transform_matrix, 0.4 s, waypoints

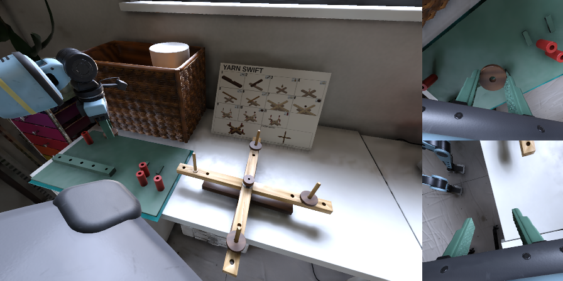R 533 -211 181, -13 33 -93, 93 37 0, 62. L 343 602 151, 0 1 -100, -39 -92 -1, 40. Base. Head 39 41. Camera 202 53 510, 58 48 -66, 64 -77 0
right matrix: -0.343 0.930 -0.132 0.533 0.869 0.368 0.330 -0.211 0.356 -0.002 -0.935 0.181; gripper: 0.062
left matrix: 0.922 -0.387 0.004 0.343 -0.387 -0.922 0.006 0.602 0.002 -0.007 -1.000 0.151; gripper: 0.040
base: 0.000 0.000 0.000
head: 0.688 0.722

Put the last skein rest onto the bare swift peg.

right matrix: -0.343 0.930 -0.132 0.533 0.869 0.368 0.331 -0.211 0.356 -0.001 -0.934 0.181
left matrix: 0.970 -0.241 0.003 0.408 -0.241 -0.970 -0.004 0.464 0.004 0.003 -1.000 0.172; gripper: 0.030
